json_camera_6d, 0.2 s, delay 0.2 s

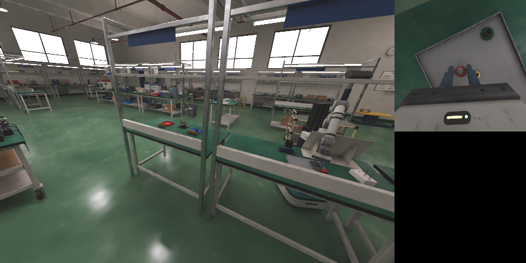R 956 298 1053, -30 95 9, -71 -28 65, 31. Base. Camera 1492, 3 -93 -37
{"arm": {"position": [0.956, 0.298, 1.053], "rotation": [-0.640, -0.129, -0.758, -0.709, -0.282, 0.647], "gripper": 0.031}, "base": [0.000, 0.000, 0.000]}

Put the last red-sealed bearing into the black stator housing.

{"arm": {"position": [0.935, 0.220, 1.109], "rotation": [-0.717, -0.154, -0.679, -0.617, -0.311, 0.723], "gripper": 0.000}, "base": [0.000, 0.000, 0.000]}
